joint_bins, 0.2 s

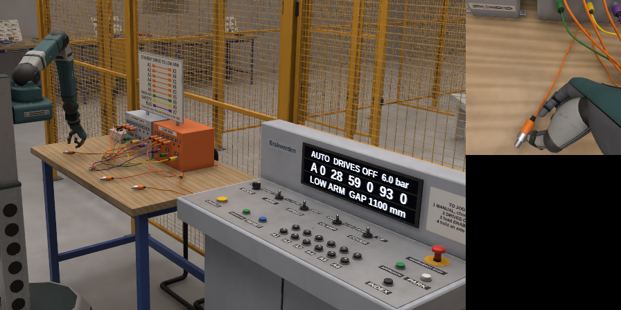R joints -41 62 109 -8 82, 404 343 911, -27 55 -79, 73 -42 -54, 16, tips 15 25 124, 15 69 125, 6 43 73. Torso joints 867. Base. Camera -905 -2778 1824, 58 76 -28, 80 -60 2

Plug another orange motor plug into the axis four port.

130 130 133 101 49 43 128 128 128 128 128 128 128 128 128 128 128 128 128
